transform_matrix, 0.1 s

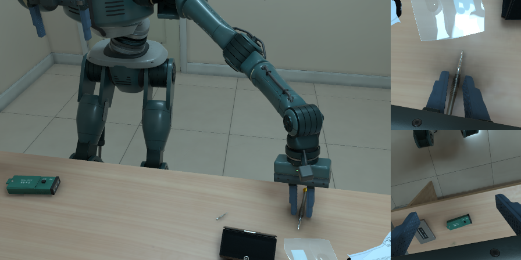R 352 15 310, 0 0 -100, 0 100 0, 110. L 562 613 21, 25 13 -96, -22 -96 -19, 22. Camera 1139 472 631, -80 -14 -58, -17 99 0
right matrix: -1.000 0.000 0.000 0.352 0.000 1.000 0.000 0.015 0.000 0.000 -1.000 0.310; gripper: 0.110
left matrix: 0.941 -0.223 0.254 0.562 -0.262 -0.956 0.131 0.613 0.214 -0.190 -0.958 0.021; gripper: 0.022

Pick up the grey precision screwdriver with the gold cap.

left matrix: 0.941 -0.223 0.254 0.562 -0.262 -0.956 0.131 0.613 0.214 -0.190 -0.958 0.019
